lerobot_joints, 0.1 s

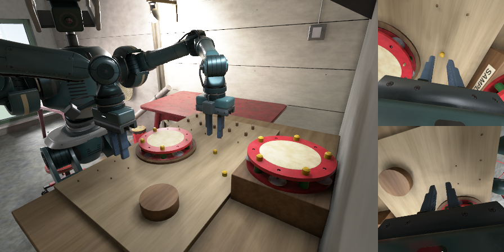R joints 118 32 -114 107 -70 76 -25, 425 -113 110, 1 0 -100, -100 -5 -1, 22. L joints 110 29 -115 81 -70 78 -41, 534 161 88, 0 0 -100, 100 5 0, 28. Torso joints 269. Base. Camera 869 -348 376, -60 69 -40, 77 64 -5
{"right_j1.pos": 118.3, "right_j2.pos": 31.5, "right_j3.pos": -114.2, "right_j4.pos": 107.2, "right_j5.pos": -69.7, "right_j6.pos": 75.5, "right_j7.pos": -24.8, "right_grip.pos": 20, "left_j1.pos": 109.8, "left_j2.pos": 28.8, "left_j3.pos": -115.3, "left_j4.pos": 81.2, "left_j5.pos": -70.2, "left_j6.pos": 78.0, "left_j7.pos": -40.8, "left_grip.pos": 25, "t1.pos": 269.1, "forward.pos": 0.0, "left.pos": 0.0, "turn_left.pos": 0.0}

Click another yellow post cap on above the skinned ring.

{"right_j1.pos": 120.3, "right_j2.pos": 39.3, "right_j3.pos": -116.6, "right_j4.pos": 109.4, "right_j5.pos": -69.9, "right_j6.pos": 77.2, "right_j7.pos": -30.5, "right_grip.pos": 20, "left_j1.pos": 109.1, "left_j2.pos": 27.3, "left_j3.pos": -115.1, "left_j4.pos": 79.8, "left_j5.pos": -70.2, "left_j6.pos": 77.6, "left_j7.pos": -40.7, "left_grip.pos": 25, "t1.pos": 270.2, "forward.pos": 0.0, "left.pos": 0.1, "turn_left.pos": 0.0}
